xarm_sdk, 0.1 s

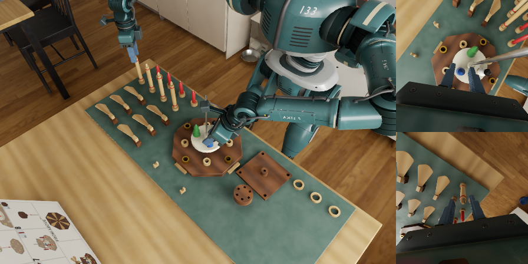R 443 -413 147, 0 1 -100, -70 -71 -1, 34. L 494 36 110, 19 -47 -86, -93 -36 -1, 31. Base. Camera 864 421 833, -39 -46 -79, -72 69 -5
right.set_servo_cartesian([442.9, -412.7, 147.1, -179.5, 0.2, -44.6])
right.set_gripper_position(265)
left.set_servo_cartesian([494.1, 36.1, 110.1, -179.6, -30.5, -69.2])
left.set_gripper_position(239)
base.move(0.0, 0.0, 0.0)

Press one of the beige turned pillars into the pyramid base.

right.set_servo_cartesian([441.6, -414.8, 131.1, -179.5, 0.2, -44.6])
left.set_servo_cartesian([490.9, 44.0, 124.3, -179.6, -30.5, -69.2])
